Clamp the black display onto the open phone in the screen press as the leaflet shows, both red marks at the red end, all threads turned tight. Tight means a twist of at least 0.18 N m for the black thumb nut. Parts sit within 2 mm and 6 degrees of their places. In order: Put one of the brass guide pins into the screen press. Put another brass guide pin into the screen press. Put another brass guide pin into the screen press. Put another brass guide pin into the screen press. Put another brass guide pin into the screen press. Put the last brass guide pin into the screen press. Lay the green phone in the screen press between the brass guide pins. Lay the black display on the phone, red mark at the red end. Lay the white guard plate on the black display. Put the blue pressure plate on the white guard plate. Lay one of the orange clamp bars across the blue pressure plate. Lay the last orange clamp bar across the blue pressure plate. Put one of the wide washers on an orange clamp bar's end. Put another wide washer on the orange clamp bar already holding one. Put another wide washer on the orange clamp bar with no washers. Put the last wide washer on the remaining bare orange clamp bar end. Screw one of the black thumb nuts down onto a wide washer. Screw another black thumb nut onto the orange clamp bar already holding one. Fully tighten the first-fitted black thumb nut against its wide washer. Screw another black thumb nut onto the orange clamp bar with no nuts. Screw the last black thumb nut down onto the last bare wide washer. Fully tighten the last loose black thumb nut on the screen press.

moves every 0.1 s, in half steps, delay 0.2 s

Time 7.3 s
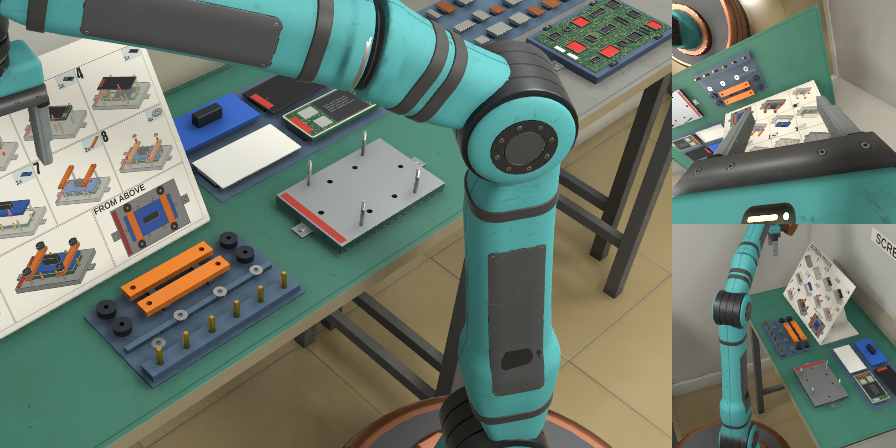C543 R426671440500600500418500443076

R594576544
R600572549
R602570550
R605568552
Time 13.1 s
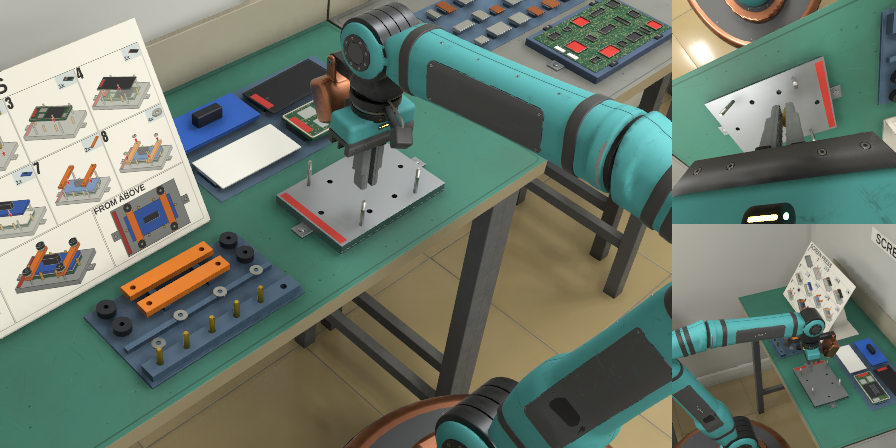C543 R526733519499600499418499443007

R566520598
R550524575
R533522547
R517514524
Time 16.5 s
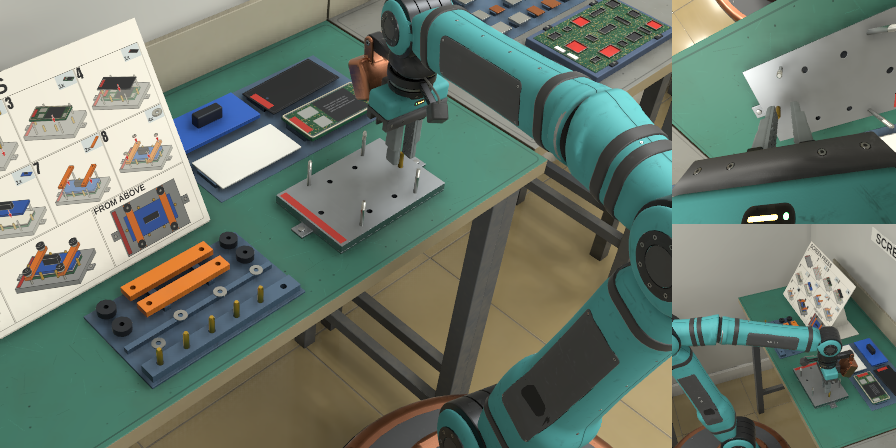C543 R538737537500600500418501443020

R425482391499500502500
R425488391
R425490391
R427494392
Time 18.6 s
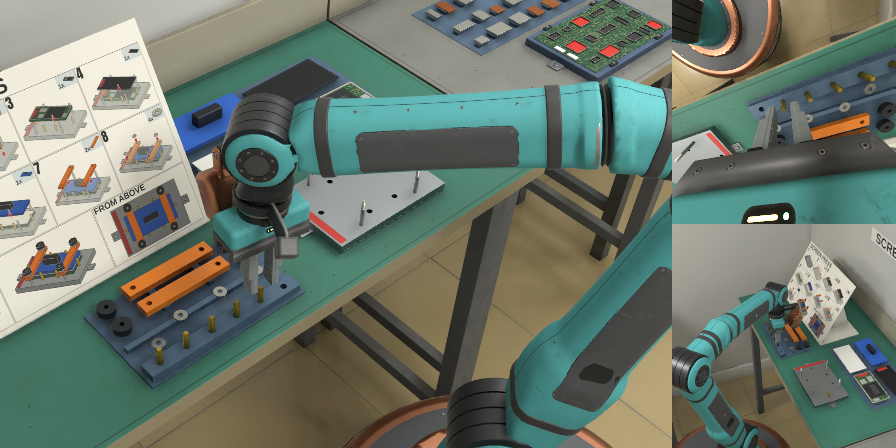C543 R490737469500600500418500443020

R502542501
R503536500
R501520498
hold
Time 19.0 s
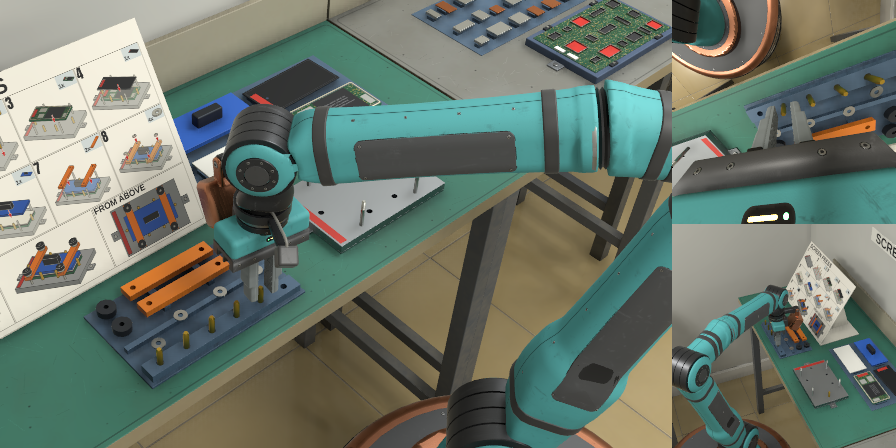C543 R491742469500600500418500443020

hold
R501500498500500500480
hold
hold
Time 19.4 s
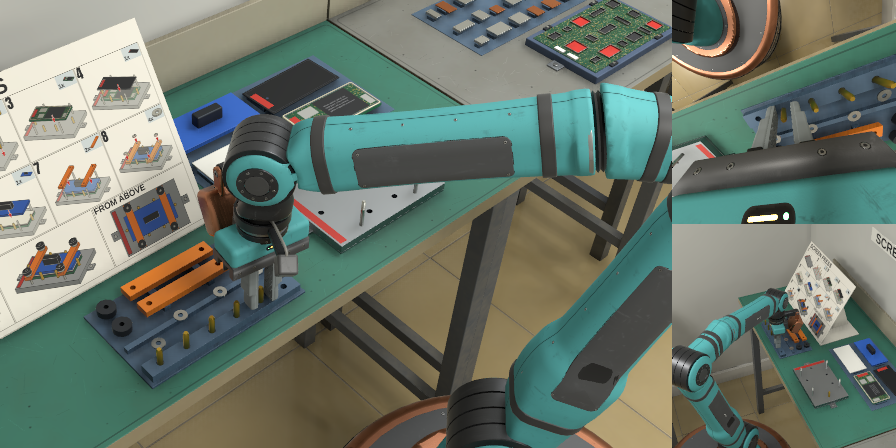C543 R491744469500600500418500443020

hold
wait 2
R500480500
R502462504
R513450526
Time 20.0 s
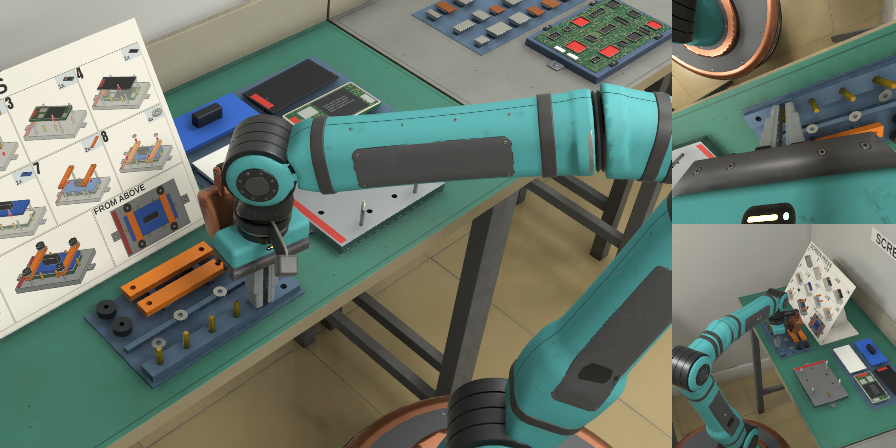C543 R491744469500600500418500443007

R528452554
R540460585
R549470603
R554480614
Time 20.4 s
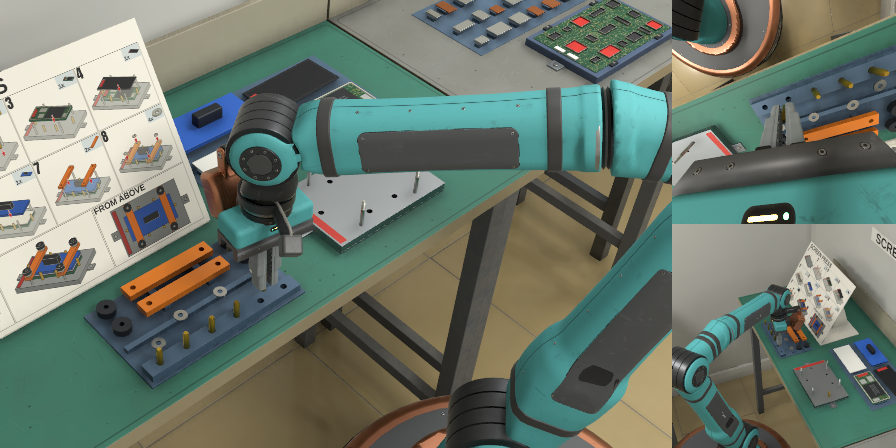C543 R492738473500600499418500442007

R557486621
R558490622
R558492622
R559496622
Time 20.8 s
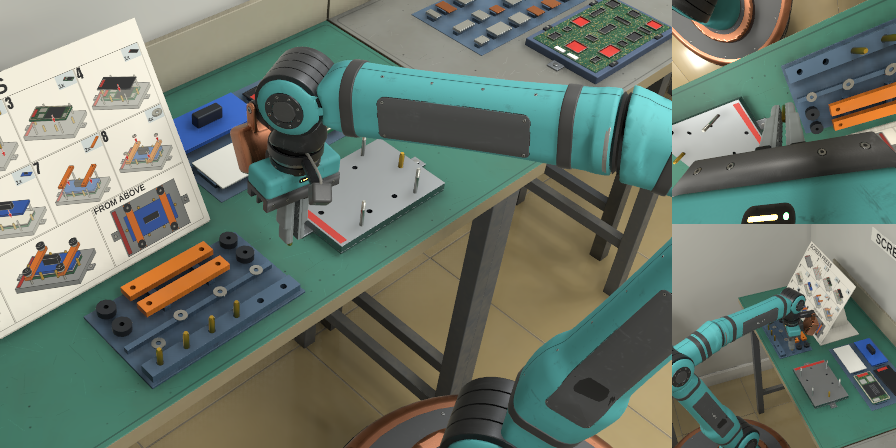C543 R501734491499600499418499443007

R557498624
R557502624
R559506622
R556512618
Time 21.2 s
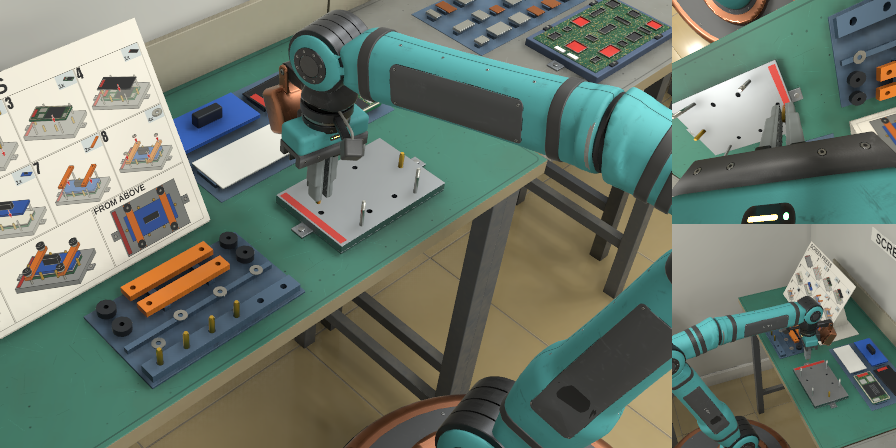C543 R510733512499600499418499443007

R552516610
R541520588
R531522561
R517516531
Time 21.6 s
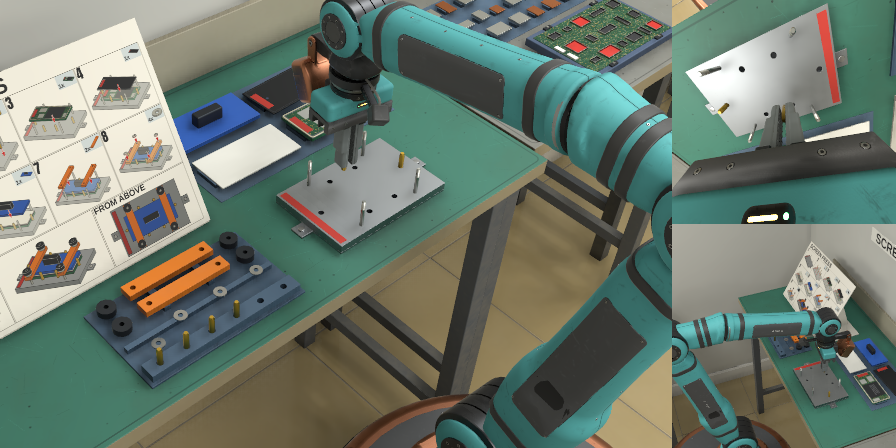C543 R519735532499600499418499443007

R508508513
R503502502
hold
hold
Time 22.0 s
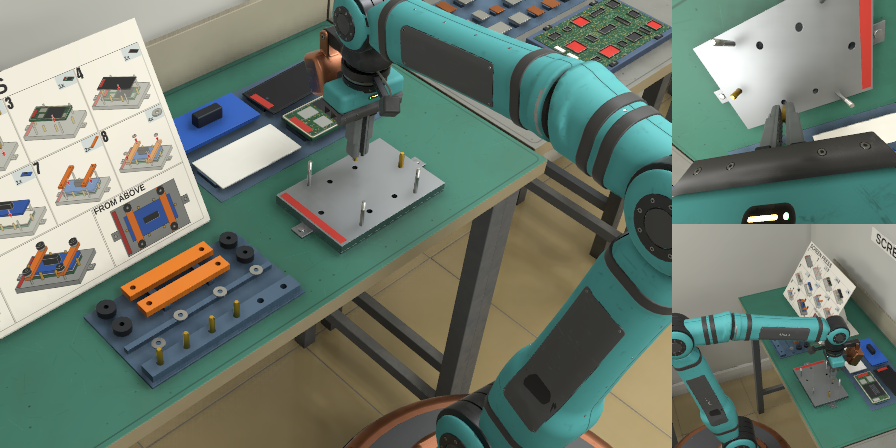C543 R523738540500600500418500443007

hold
R501508498
R501518498
R501526498
R501526498
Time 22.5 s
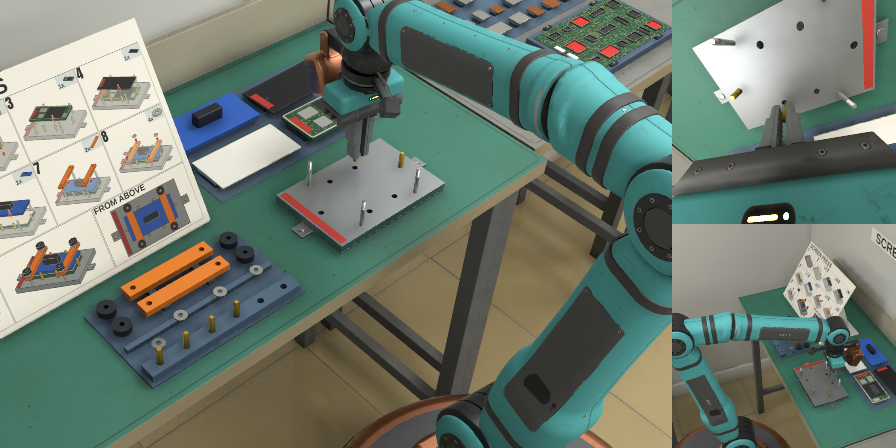C543 R523739540500600500418500443007

R501524498
R501520498
hold
hold
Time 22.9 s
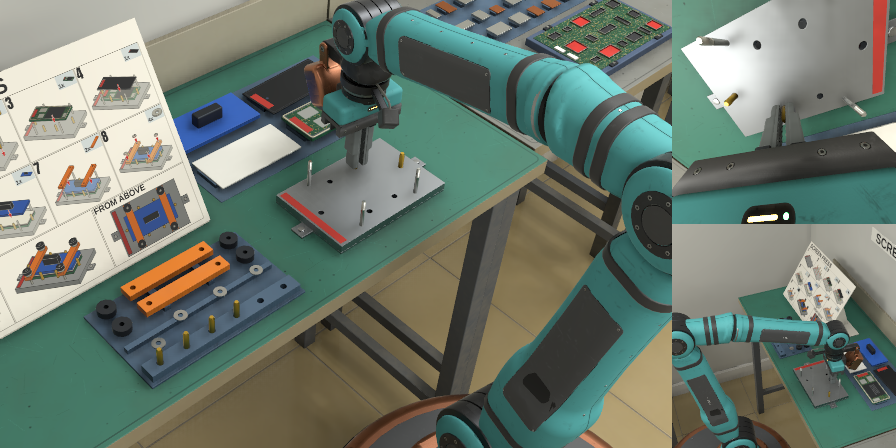C543 R523743540500600500418500443007

hold
R501500498500500500513
hold
hold
hold
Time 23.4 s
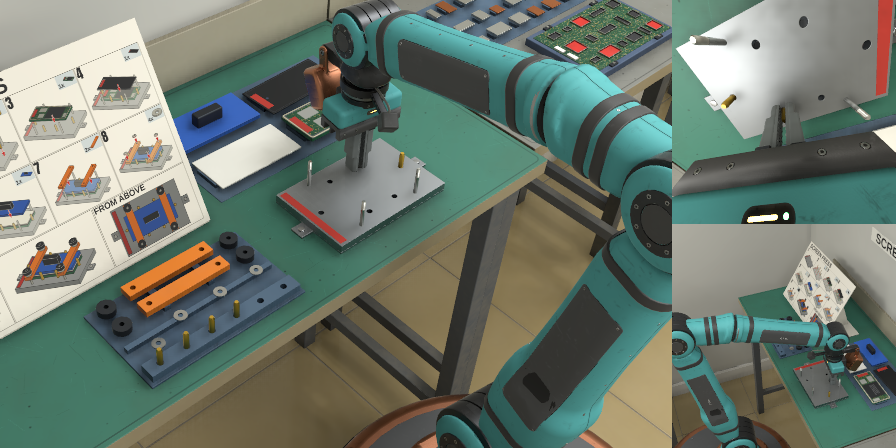C543 R523745540500600500418500443008

hold
hold
hold
hold
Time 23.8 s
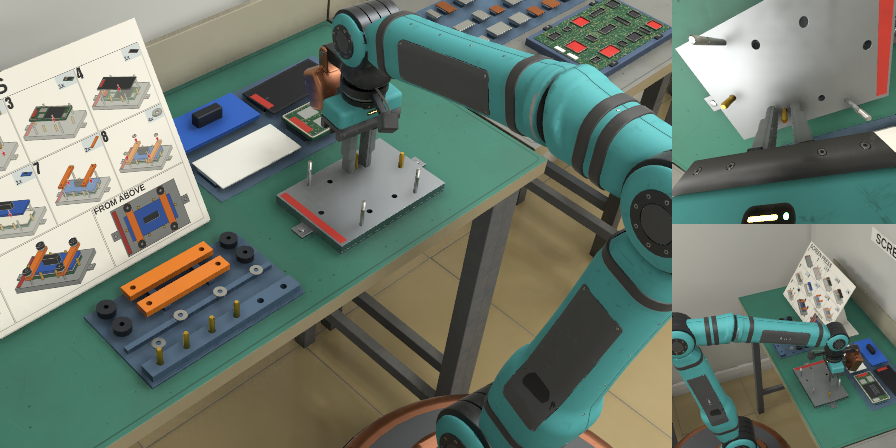C543 R523745540500600500418500443020

hold
R501478498
R499460494
R489448478
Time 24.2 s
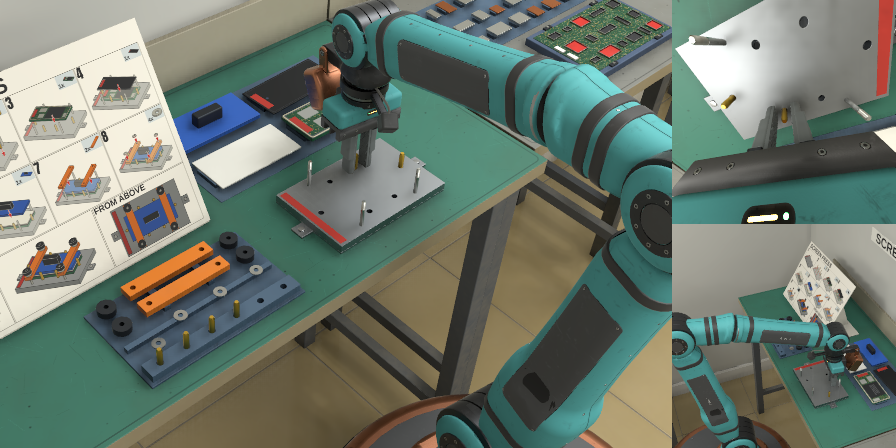C543 R523745540500600500418500443020

R477448452
R464458423
R451466402
R444478389
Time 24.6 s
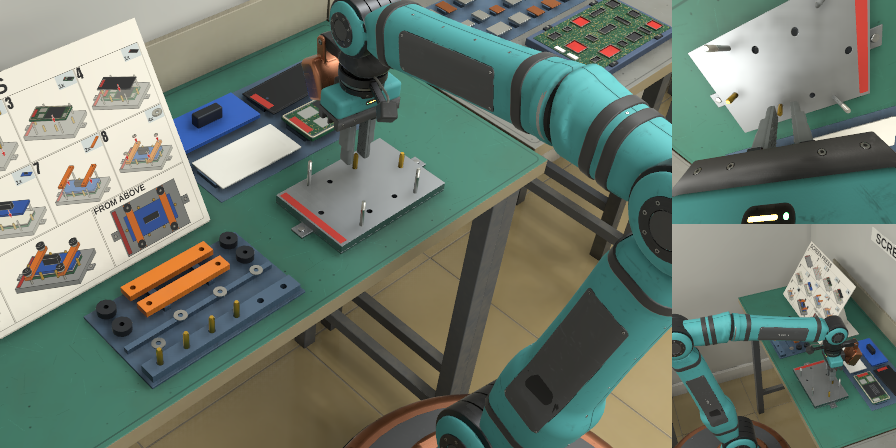C543 R521738537500600500418500443020

R441484382
R440488380
R440490380
R440492380
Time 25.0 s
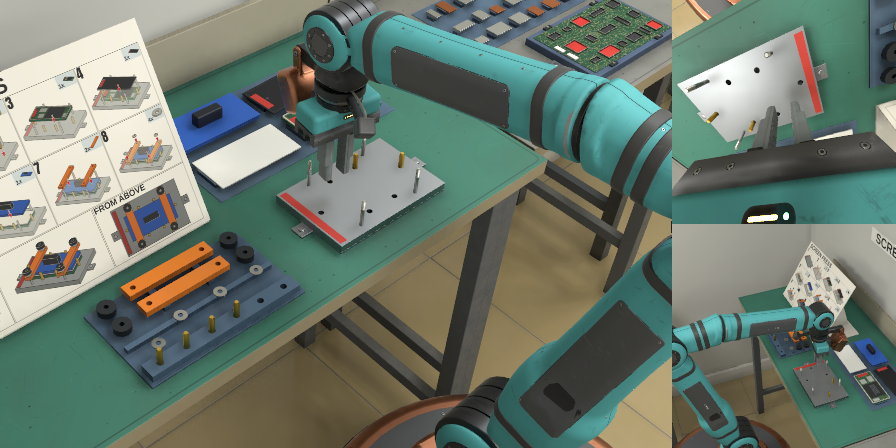C543 R512733520501600500418501443020

R439496379499500502500
R439498379
R439500378
R441502380
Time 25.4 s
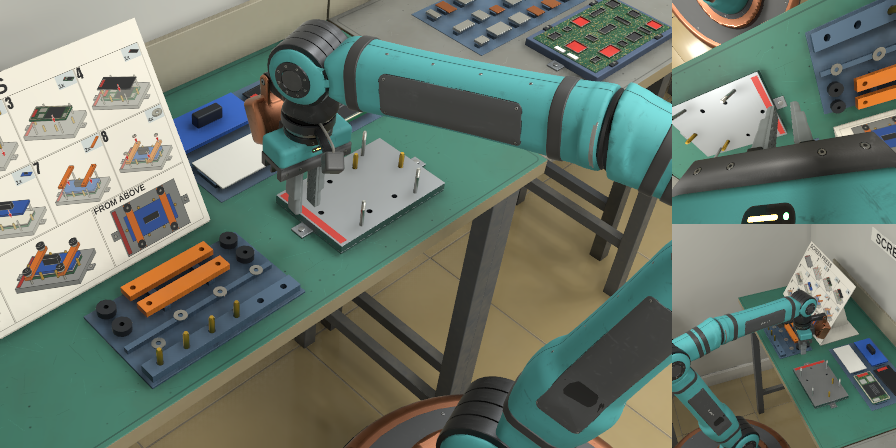C543 R502732500500600501418501442020

R441506380
R443510384
R445514390
R456518413
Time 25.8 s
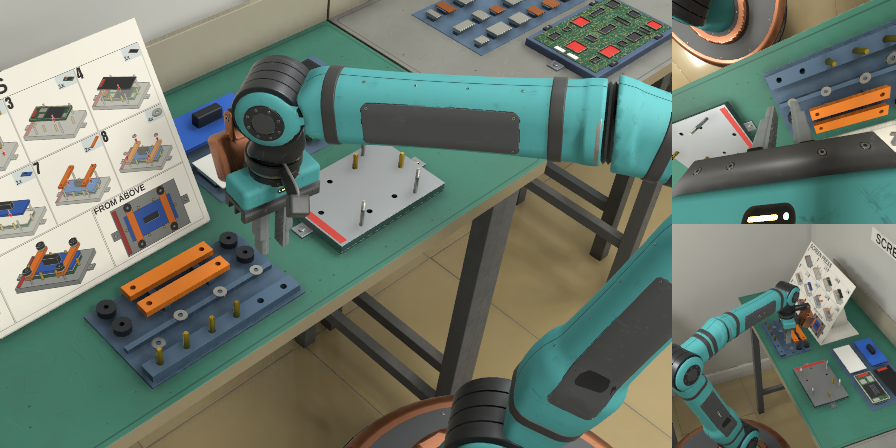C543 R492732480500600501418501442020

R468522438
R483518466
hold
R499502494
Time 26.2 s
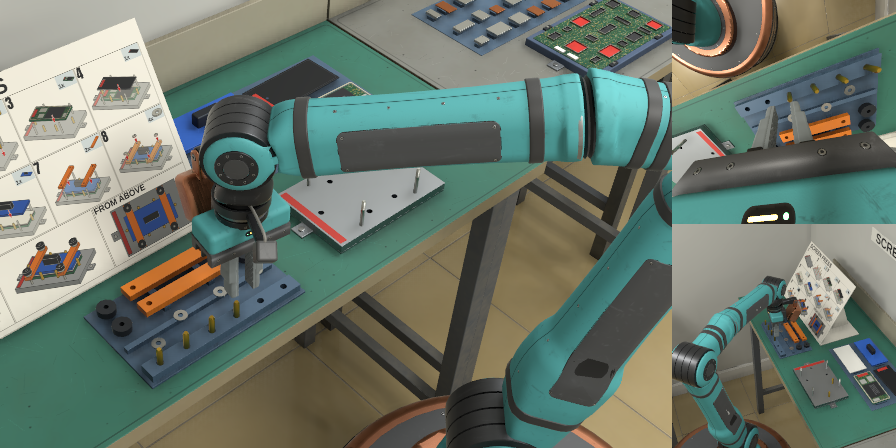C543 R484735464500600501418501442020

hold
hold
R501518498
R503536500
R503542500
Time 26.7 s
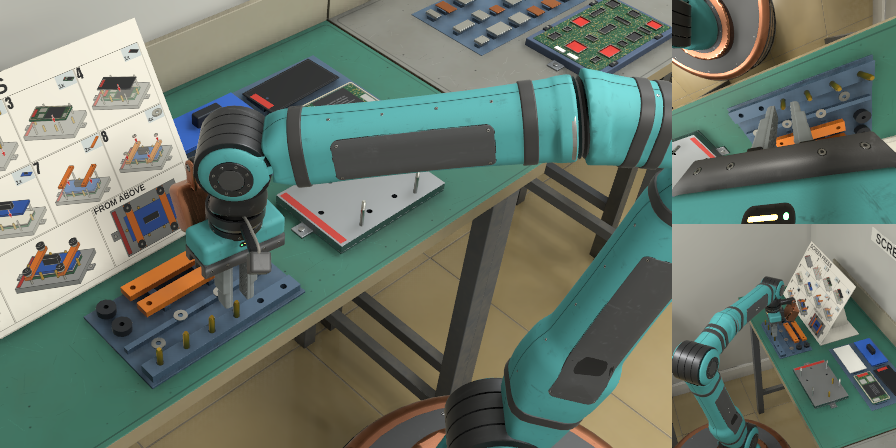C543 R483737462500600500418500442020

R503536500
R501520498
R501510498
hold
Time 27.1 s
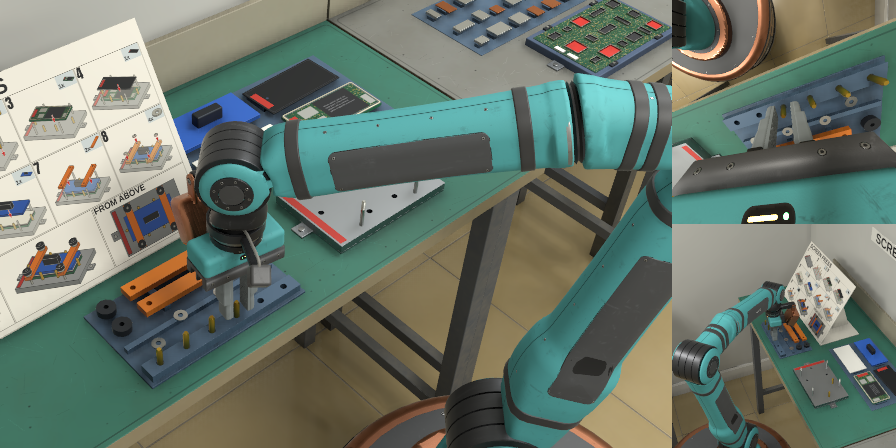C543 R483743463500600500418500442020

R501500498500500500480
hold
hold
hold
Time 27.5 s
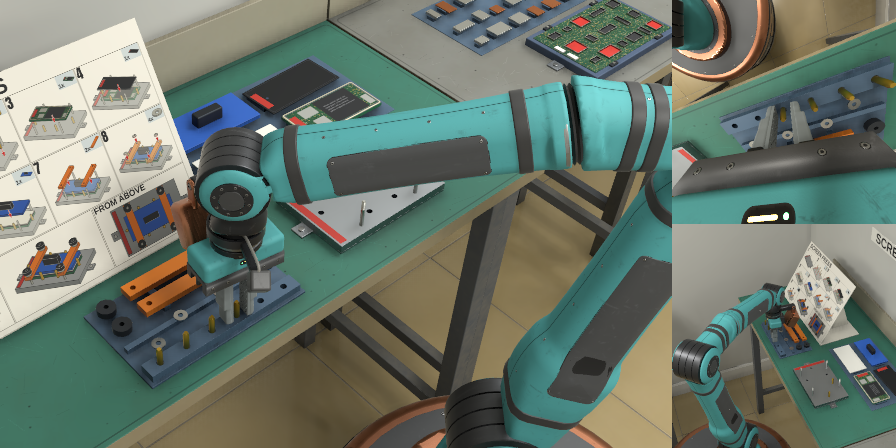C543 R483744462500600500418500442010

hold
hold
R501478498
R503458502
R519440518
